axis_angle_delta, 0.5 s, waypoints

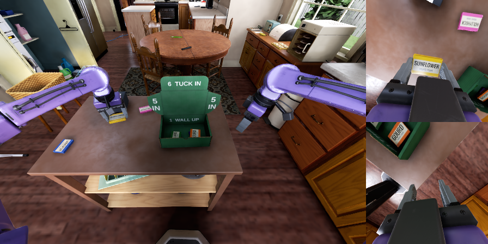R 520 -232 948, 7 18 -98, 81 -59 -5, 60. L 580 322 918, 17 7 -98, 35 -94 0, 70. Base. Head 2 46. Camera 131 3 1350, 70 2 -72, 3 -100 0

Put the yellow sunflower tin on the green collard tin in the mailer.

right position: 0.0 0.0 0.0
left position: -2.4 -20.7 -0.1; rotation: -0.08 0.02 -1.00 6.3; gripper: 6.4
base: 0.0 0.0 0.0
